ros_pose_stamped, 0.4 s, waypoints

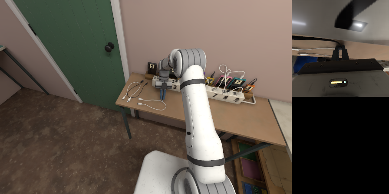R 548 220 18, -49 -14 -86, 31 -95 -2, 8. Base. Camera -2 174 705, 59 18 -78, 30 -95 0
pose: {position: {x: 0.5484, y: 0.2202, z: 0.0182}, orientation: {x: 0.952, y: 0.152, z: -0.264, w: 0.030}}
gripper: {position: 0.0081}
base: {forward: 0.0000, left: 0.0000, turn_left: 0.000}

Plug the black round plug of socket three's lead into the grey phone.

pose: {position: {x: 0.5227, y: 0.2079, z: 0.0571}, orientation: {x: 0.974, y: 0.193, z: -0.076, w: -0.097}}
gripper: {position: 0.0060}
